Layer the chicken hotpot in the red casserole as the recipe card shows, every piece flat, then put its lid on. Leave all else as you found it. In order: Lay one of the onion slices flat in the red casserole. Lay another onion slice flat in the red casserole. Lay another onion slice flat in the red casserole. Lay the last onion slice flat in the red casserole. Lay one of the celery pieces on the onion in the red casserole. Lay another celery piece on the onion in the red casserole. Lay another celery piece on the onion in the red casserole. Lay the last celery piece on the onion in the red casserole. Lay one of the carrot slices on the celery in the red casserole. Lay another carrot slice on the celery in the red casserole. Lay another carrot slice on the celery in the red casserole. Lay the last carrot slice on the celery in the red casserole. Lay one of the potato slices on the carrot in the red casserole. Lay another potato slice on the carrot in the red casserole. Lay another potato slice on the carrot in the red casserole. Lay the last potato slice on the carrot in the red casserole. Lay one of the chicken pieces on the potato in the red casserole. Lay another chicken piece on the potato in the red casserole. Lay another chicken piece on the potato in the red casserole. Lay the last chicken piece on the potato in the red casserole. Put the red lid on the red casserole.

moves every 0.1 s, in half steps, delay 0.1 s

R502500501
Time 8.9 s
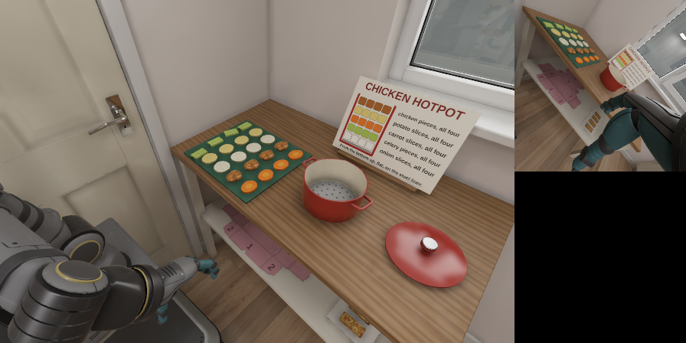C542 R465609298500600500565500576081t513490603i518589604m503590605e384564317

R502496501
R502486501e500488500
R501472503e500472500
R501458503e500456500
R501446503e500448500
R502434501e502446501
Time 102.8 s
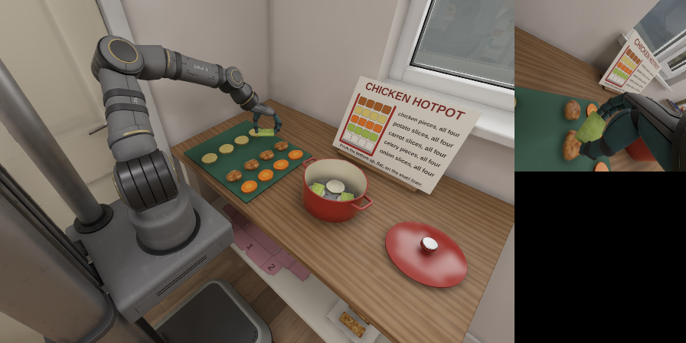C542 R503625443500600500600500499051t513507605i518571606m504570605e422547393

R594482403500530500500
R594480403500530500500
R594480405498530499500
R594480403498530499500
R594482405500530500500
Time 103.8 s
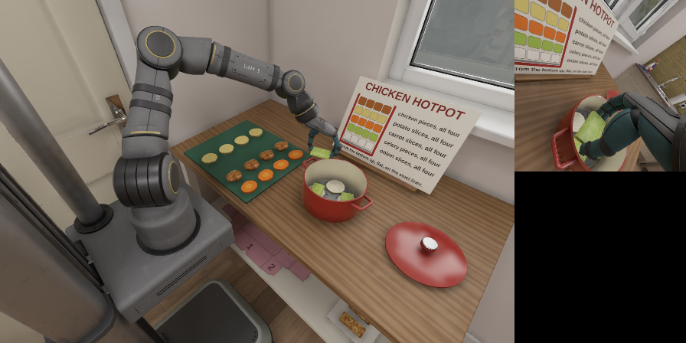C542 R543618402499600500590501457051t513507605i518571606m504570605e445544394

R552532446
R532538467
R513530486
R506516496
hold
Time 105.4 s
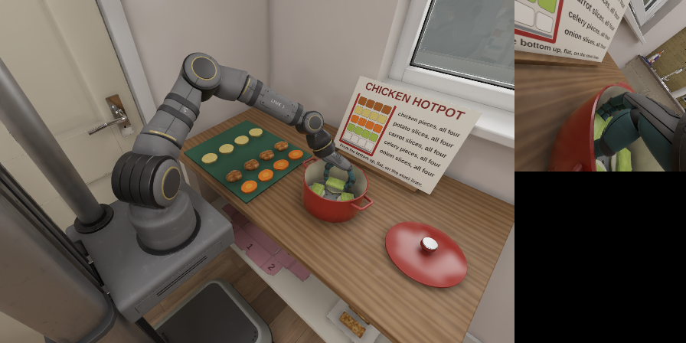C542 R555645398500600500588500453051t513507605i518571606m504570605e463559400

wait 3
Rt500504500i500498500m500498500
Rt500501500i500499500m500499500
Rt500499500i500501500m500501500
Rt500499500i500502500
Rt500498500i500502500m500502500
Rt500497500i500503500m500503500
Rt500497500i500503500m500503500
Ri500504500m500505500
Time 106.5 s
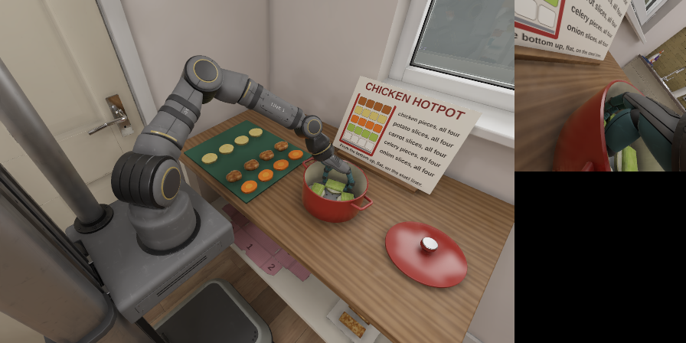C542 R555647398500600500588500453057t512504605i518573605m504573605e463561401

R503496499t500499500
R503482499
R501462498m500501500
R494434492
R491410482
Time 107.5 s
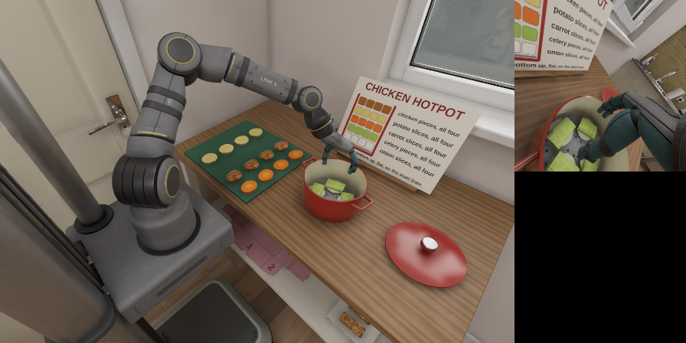C542 R551623394500600500588500453062t512502605i518577606m504577605e455547395

R409496530
R395518542
R389530547500498500500
R388536550
R388538550
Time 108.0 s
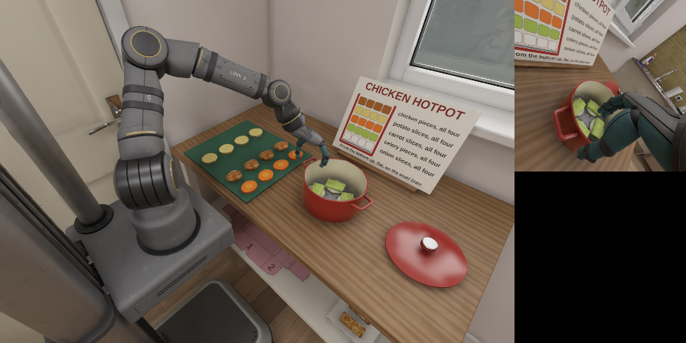C542 R530623401500600500589500454062t512502605i518577606m504577605e438544394

R388540550499498502500
R390542549499498502500
R398548545
R411552539
R435552529
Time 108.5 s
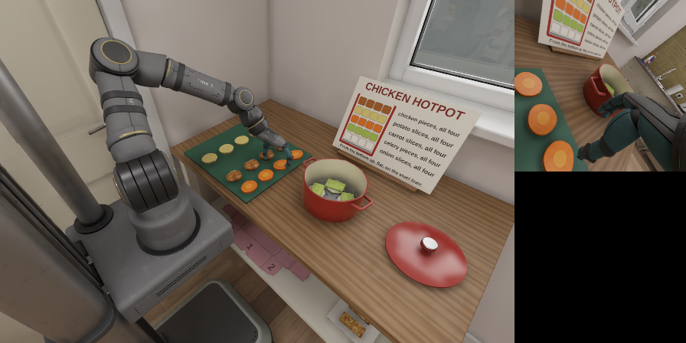C542 R506633412500600500589500455062t512502605i518577606m504577605e420548393

R460546518
R485530507
R495514502500498500500
hold
hold
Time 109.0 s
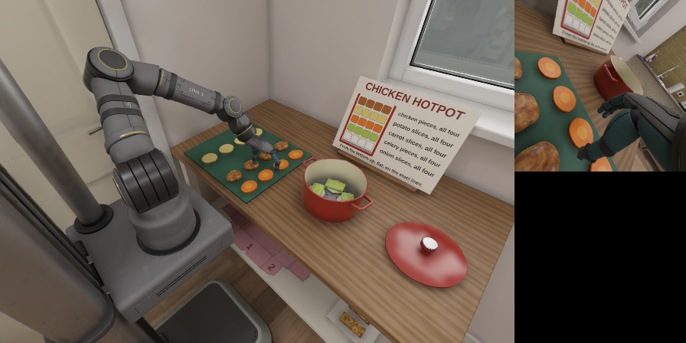C542 R499640415500600500590500456062t512502605i518577606m504577605e415552394

R503500499
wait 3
R503500499
hold
hold
R503516499t500503500i500497500m500496500
R504532499i500498500m500499500
R504544499t500500499i500499500m500498500
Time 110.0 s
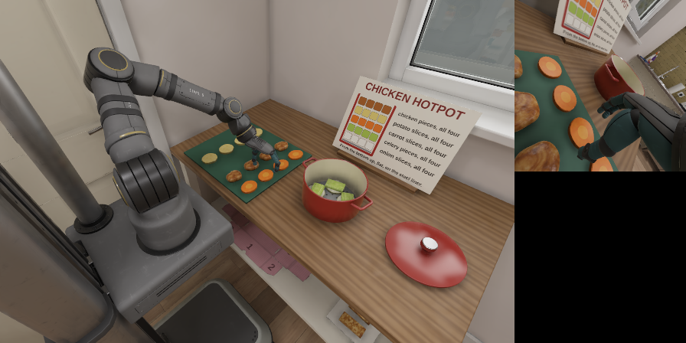C542 R499641415500600500590500456060t512503605i518576605m504575605e415553394

R504546499t500499500i500499500
R503538499t500504500i500496500m500497500
R503528499t500502500i500499500m500499500
R501516498t500506500i500498500m500498500
Rt500499500i500501500m499500500
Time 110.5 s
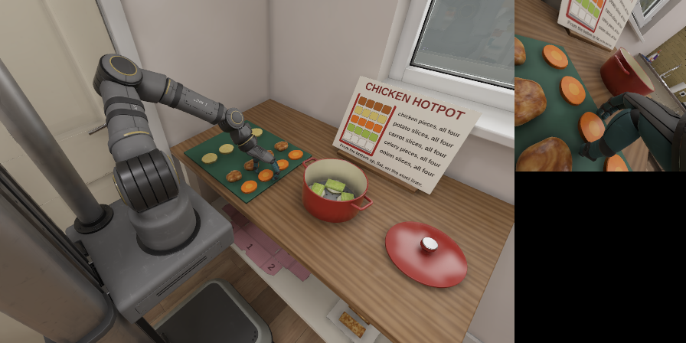C542 R500650415500600500590500456055t513506605i518573606m504573606e416557397

Rt500499500
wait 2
Rt500502500i500498500m500497500
Rt500508500i500492500m500492500
Rt500511500i500489500m500488500
R502500501t500503500i500495500m500495500
Rt500504500m500500499
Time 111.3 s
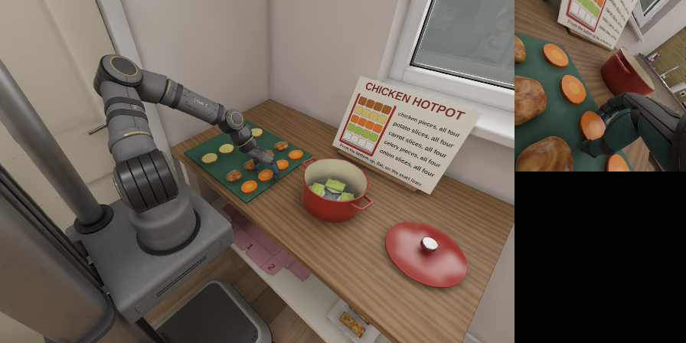C542 R500650415500600500590500456043t512511605i518567606m503566605e416558398

Rt501506499i500498499
hold
Rt501507499i500496499m500498500
Ri499494500
Rm500497500
Rt500506500
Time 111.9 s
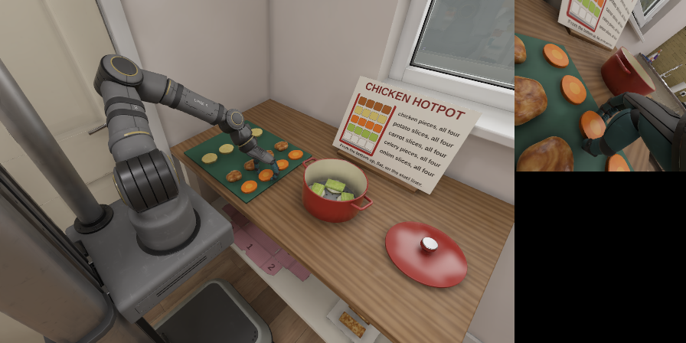C542 R500650415500600500590500456042t513512604i518567605m503566605e417558398

hold
R501498498
R501482498
R503462499
R502428501
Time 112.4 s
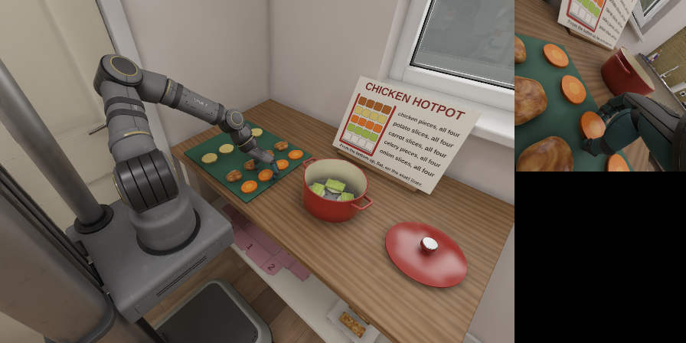C542 R500650415500600500590500456041t512512605i517567605m503566605e416557397

R503402499
R510384497
R522384491500502500500
R548400478
R574422468499504502500
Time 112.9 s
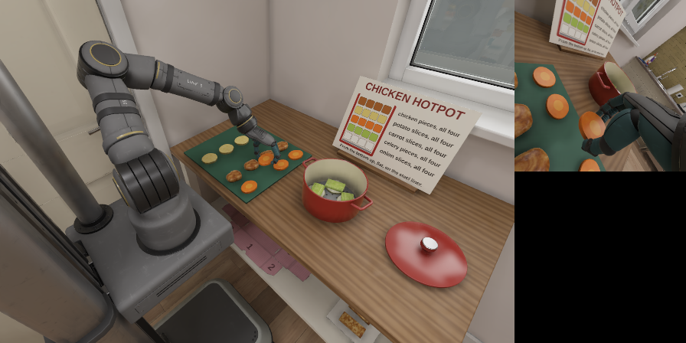C542 R501630414500600500590500456041t512512605i517567605m503566605e415547390

R601448456
R618468451
R626480448
R626488446501502498500
R628492446
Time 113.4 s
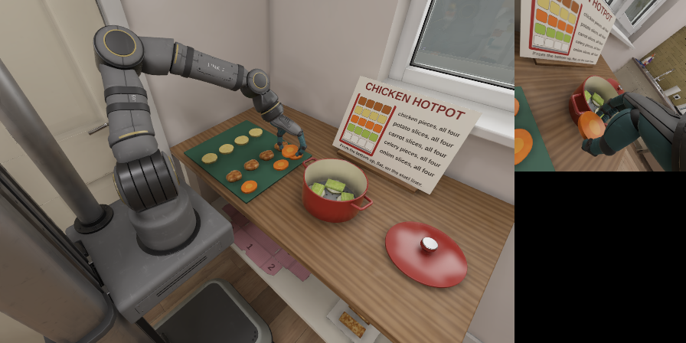C542 R521618406499600500589501454041t512512605i517566606m503566605e429542390

R626498448501502498500
R618510451
R603524457500502500500
R574538468
R544542481
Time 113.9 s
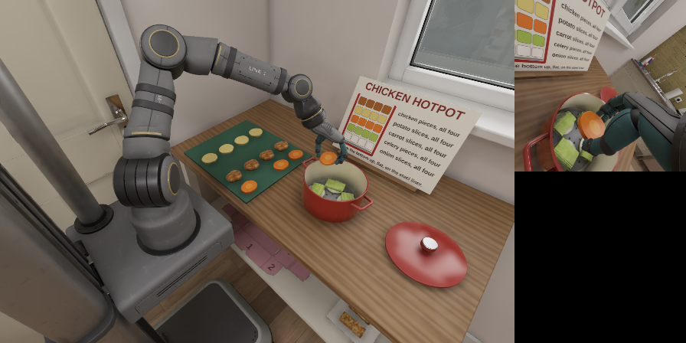C542 R547619395499600500588501453041t512512605i517566605m503566605e450544393

R518532491501500498500
hold
hold
R500500500
hold
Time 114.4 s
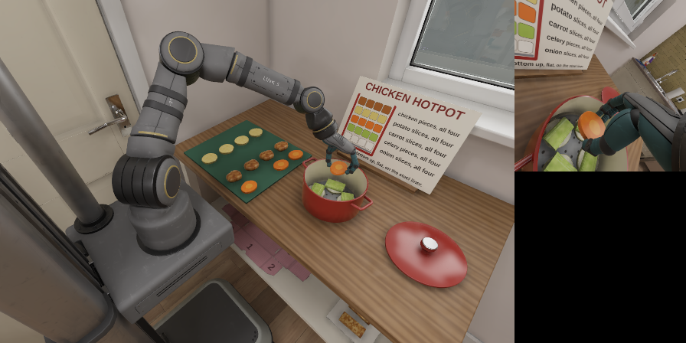C542 R552625393500600500588500453041t512512605i517566605m503566605e456547394

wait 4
R500500500
hold
hold
R504518508
R507540515
R513564523
R515576524
R512578521
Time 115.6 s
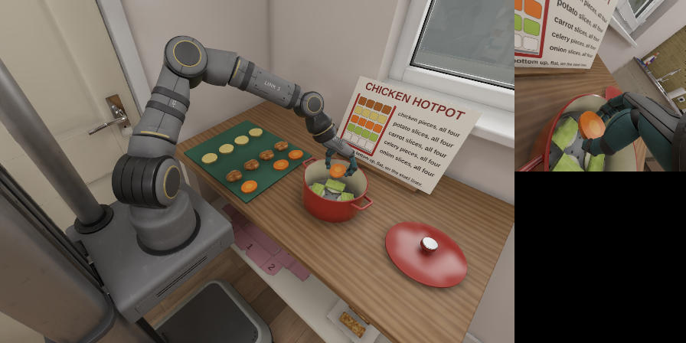C542 R553630395500600500588500453041t512512605i517566605m503566605e458550396

R508570513
R506554508
R504538501
hold
R501508498
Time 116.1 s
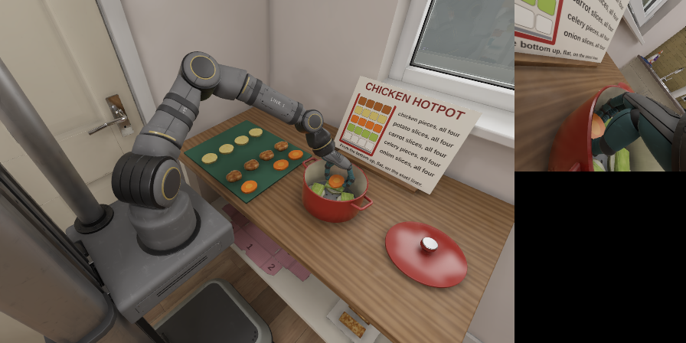C542 R555644398500600500588500453041t512512605i517566605m503566605e462559400

hold
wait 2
Rt500503500i500498500m500499500
Rt499500500i500499500m500499500
Rt500499500i500501500m500501500
Rt500498500i500502500m500502500
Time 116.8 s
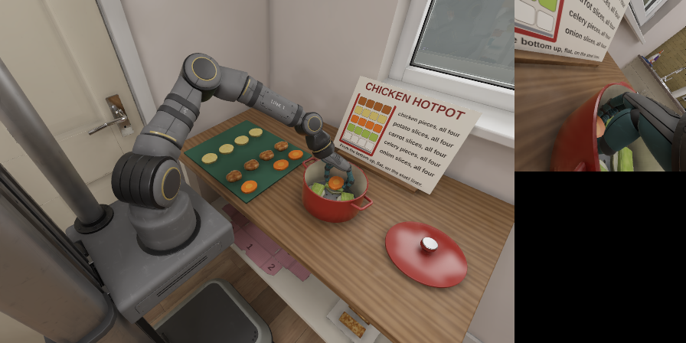C542 R555645398500600500588500453042t512512605i517567606m503566605e463560400

Rt500498500i500503500m500503500
Rt500497500i500503500m500504500
hold
hold
R500490500t501499500
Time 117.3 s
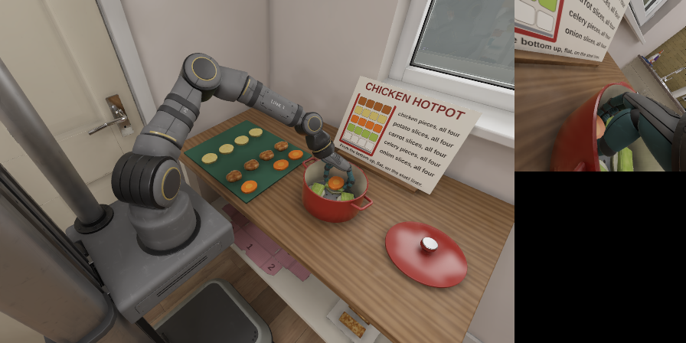C542 R555645398500600500588500453049t512508605i517570606m503570605e463560400

R500472500
R498444493e482472492
R493414483
R485396476
R479394474
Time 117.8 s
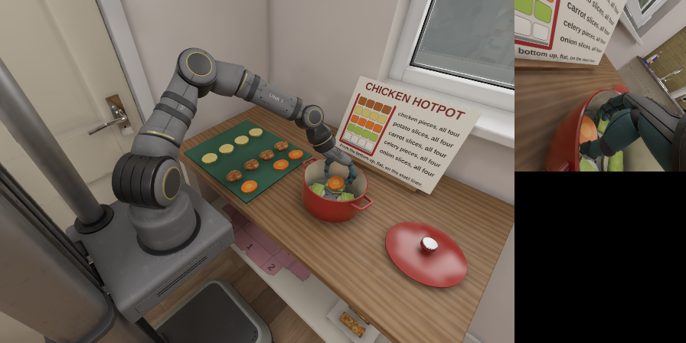C542 R554637397500600500588500453050t513508605i517571606m503570605e460555398

R468412487
R455438508
R439472536500502500500
R422504562
R412526580500504500500
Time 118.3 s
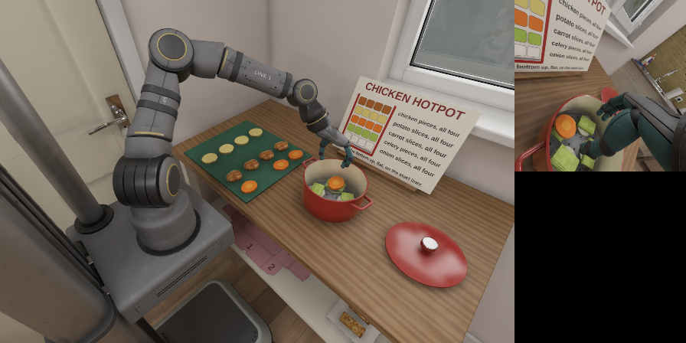C542 R546620396500600500588500453050t513508605i517571606m503570605e450545394

R406538589
R408542589
R408546589499502502500
R412550586499502502500
R418556580
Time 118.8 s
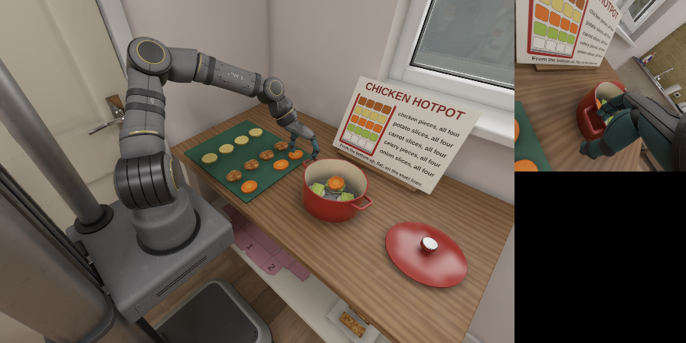C542 R527628415500600500587500451050t513508605i517571606m503570605e435551399

R434556564500502500500
R455554544
R475542523
hold
hold
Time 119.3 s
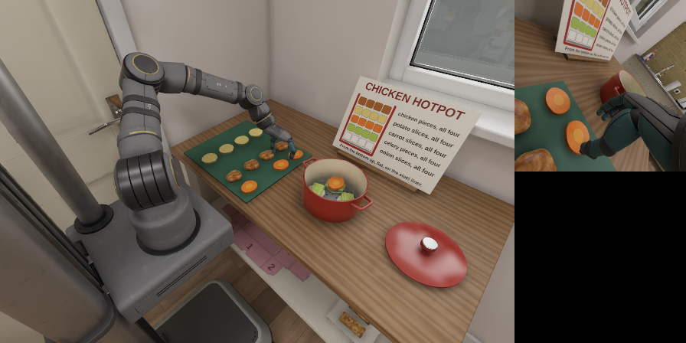C542 R514639428500600500586499450050t513508605i517571606m503570605e428559402

hold
hold
hold
R503500499
R503500497
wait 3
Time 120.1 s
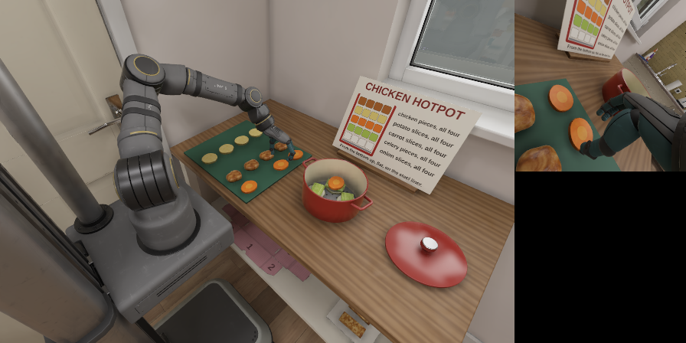C542 R513640428500600500586500450050t513508605i517571606m503570605e428559402

R503514499500502500500t500497500i500503500m500504501
R502530501
R502544501500504500500m500503500
R502544501
R501538498
R501528498
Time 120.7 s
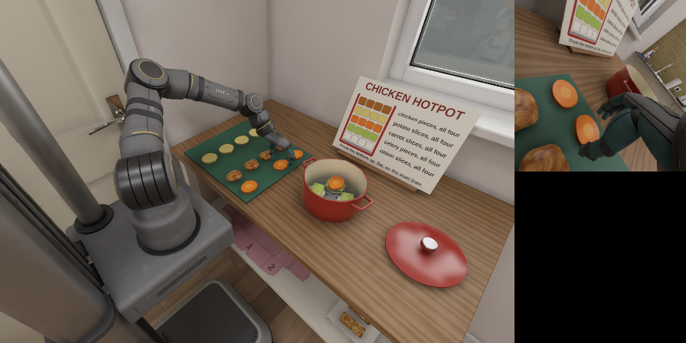C542 R513646428500600500586500448056t513505605i518573606m503574605e429563404

R501516498
R503508499
hold
hold
hold
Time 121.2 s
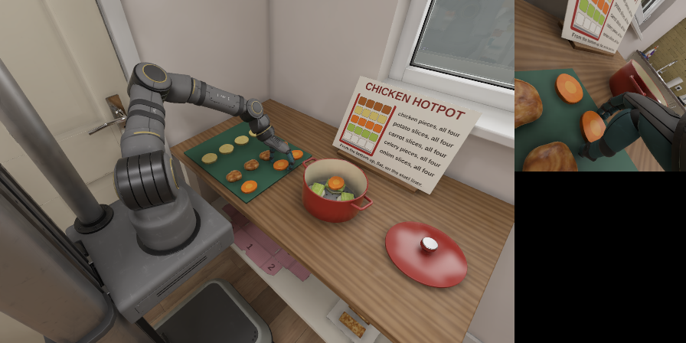C542 R513650428500600500585500448056t513505605i518573606m503574605e430565405

Rt500504500i500496500m501494500
Rt500510500i500490500m501489500
Rt500511500i500489500m500488500
Rt500510500i500491500m500495500
Rt500500499i500500499m500501500
Rt500505499i500498499m500500499
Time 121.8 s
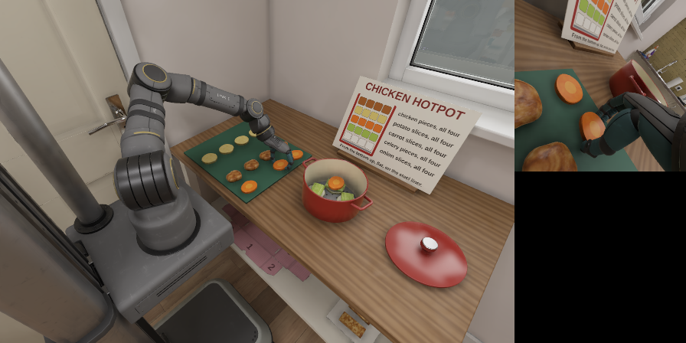C542 R514650428500600500585500448043t513510605i518566606m503565605e430565405

Rt500506499i500497499m500498499
Rt501507500i500495500m500497500
Rt501507500
Ri500495500m500497500
hold
hold
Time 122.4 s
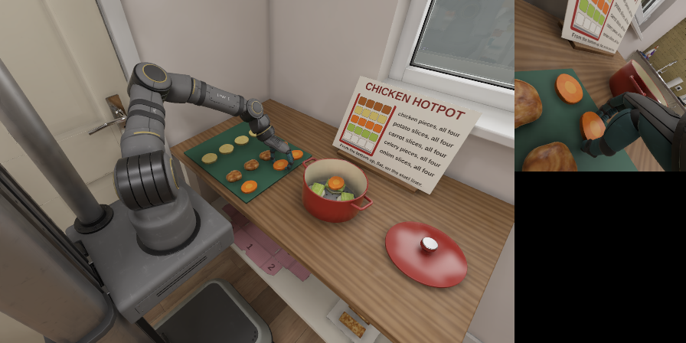C542 R514650428500600500585500448042t513511605i518566605m503565605e430565405

R500482500
R500460500e492484493
R503426499e487464483
R503402497500498500500e487452477
R506386494500492500500e488438468
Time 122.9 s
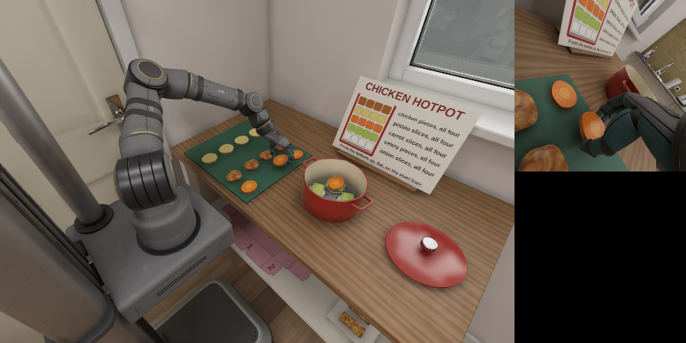C542 R513642428500600500585500448042t513511605i518566605m503565605e429563404

R512384483499490502500e491436463
R529398459499488502500
R547418436500488500500
R566446413500488500500
R575468399500488500500
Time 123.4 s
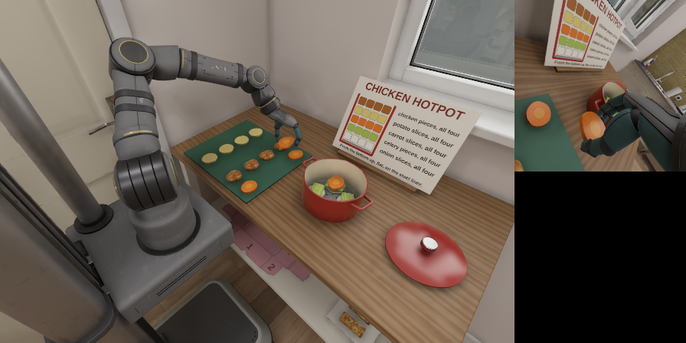C542 R519621421500600500589500455042t513511605i518566605m503565605e428549396

R579482392500488500500
R580488390500486500500
R580492388498486499500
R580496390500486500500
R575510399500490500500
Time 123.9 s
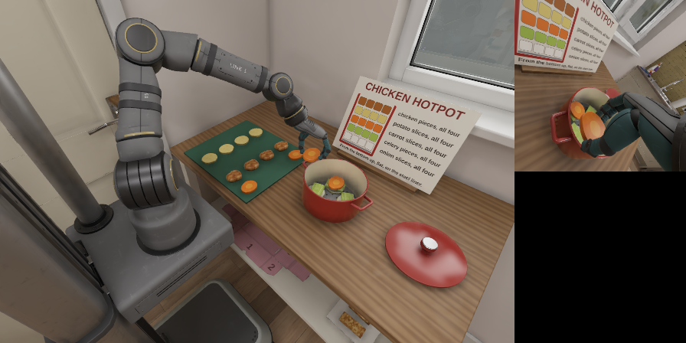C542 R535617398500600500593500464042t513511605i518566605m503565605e439539389

R564524410500492500500
R547538436
R528542461
R512532483
hold
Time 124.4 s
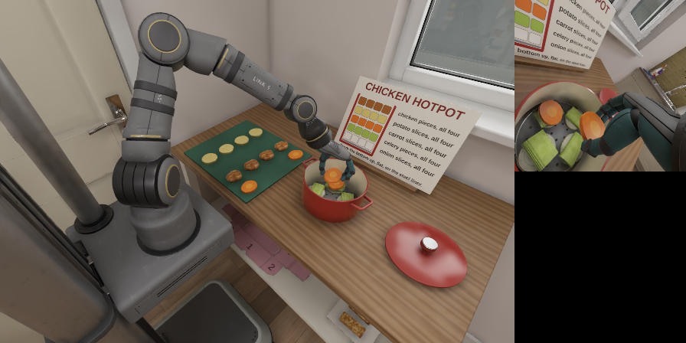C542 R546623382499600500595501468042t513511605i518566605m503565605e453536384

hold
Rt499507499m500497499
hold
hold
hold
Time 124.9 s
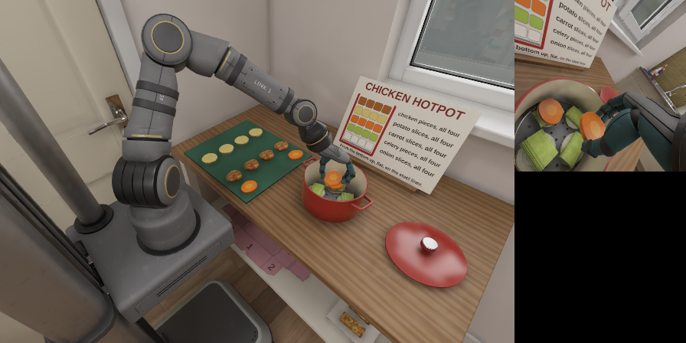C542 R546624382500600500595500468042t512511604i518566605m503564605e454537385

hold
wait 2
R496520492
R493540485t501507499
R489564477
R488576475
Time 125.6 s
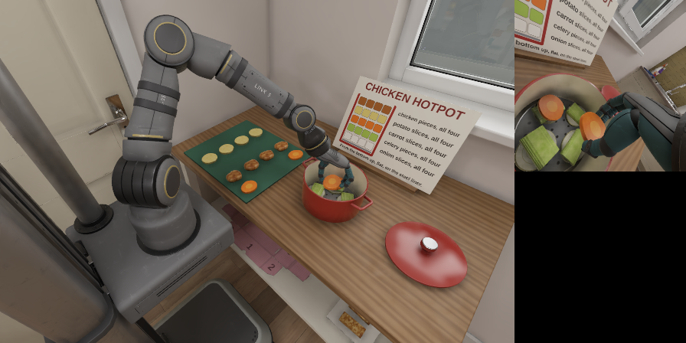C542 R546629381500600500595500468042t512511604i518566605m503564605e455537385

R489578477
R491570484
R496552492
R499538496
R501520498
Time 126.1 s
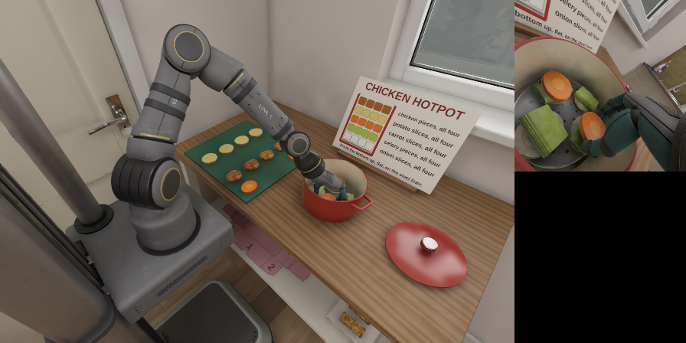C542 R544643377500600500595500468042t512511604i518566605m503564605e461542388

hold
R500502500
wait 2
Rt501504500i500498500m500499500
Rt500499500i500499500m500499500
Ri500501500m500501500
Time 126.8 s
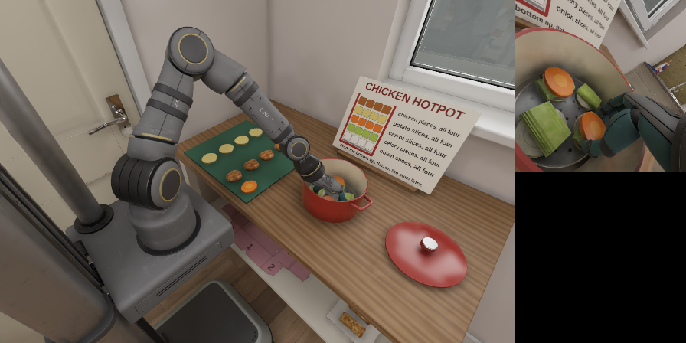C542 R543645377500600500595500468042t512511604i518566606m503564605e462543388

Rt500498500i500502500m500502500
Rt500498500i500503500m500503500
Rt500497500i500503500m500503500
Rt500493500i500508500m500509500
Rt500495500
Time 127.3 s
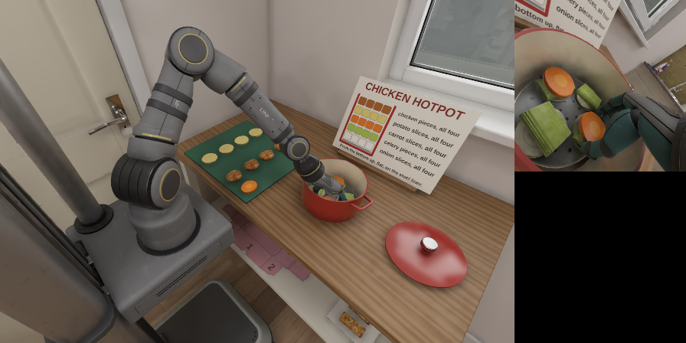C542 R543645377500600500595500468048t512508604i518569606m503567605e462543388

hold
hold
R502488501
R502470501
R504442508
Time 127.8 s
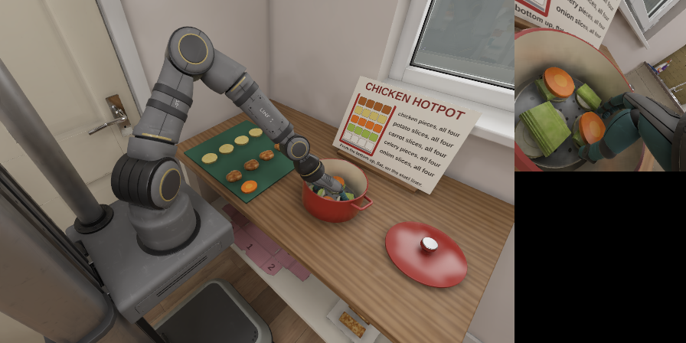C542 R543645377499600500595500468060t512503604i518576606m503575605e462543388

R509412516500498500500
R513394530500494500500
R516390541500484500500
R508410558500474500500
R495440576500464500500
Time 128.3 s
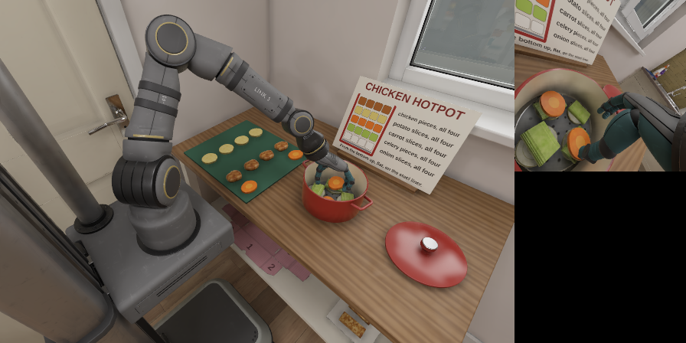C542 R545627381500600500596500472060t512503604i518576606m503575605e455536384

R483476593500458500500
R472504607500454500500
R467522609500452500500
R464530610500450500500
R463532608502450501500
